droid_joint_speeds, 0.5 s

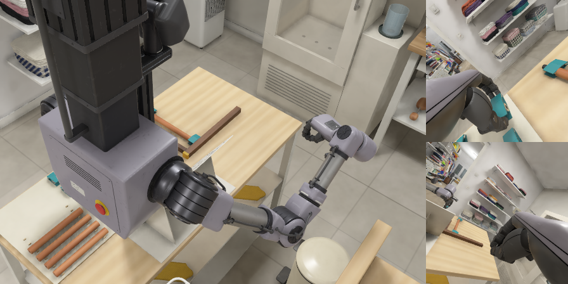R joints 39 27 88 87 -90 -49, 602 -248 1143, 17 47 -86, 29 81 50, 0, tips 15 41 124, 21 51 125, 5 49 125, -12 41 60, -27 39 55. L joints 0 11 98 -29 -91 79, 407 447 881, 0 6 -100, -16 -99 -6, 46, tips 15 -17 124, 23 -78 125, 5 -78 125, -11 -40 59, -27 -37 54. Torso joints 533. Base. Camera -467 -627 2231, 56 40 -73, 62 -78 5

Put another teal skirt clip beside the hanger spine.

[0.00, 0.00, 0.00, 0.00, 0.00, 0.00, 1.00, 0.000, 0.000, 0.000, 0.000, 0.000, 0.000, 0.000, 0.000, 0.000, 0.000, 0.000, 0.000, 0.000, 0.000, 0.000, 0.16, -0.22, -0.11, -0.06, 0.39, -0.60, 0.68, 0.000, 0.000, 0.000, 0.000, 0.000, 0.000, 0.000, 0.000, 0.000, 0.000, -0.002, -0.001, 0.000, -0.002, -0.003, 0.000, 0.000, 0.000, 0.000]
